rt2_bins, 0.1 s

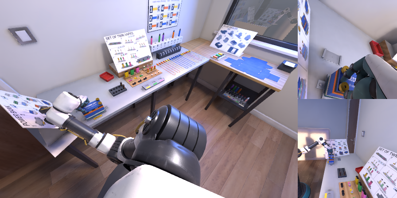R 535 -302 101, 1 -4 -100, 71 -70 3, 1, tips 4 36 124, 23 59 125, 7 45 69, -10 42 62, -21 41 56. Base. Head -69 47. Camera 38 -77 647, 22 -63 -74, -93 -36 3

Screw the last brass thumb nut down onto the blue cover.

0 128 128 128 128 128 128 255 129 129 127 127 128 128 128 128 128 128 128 128 128 128 128 128 128 128 128 128
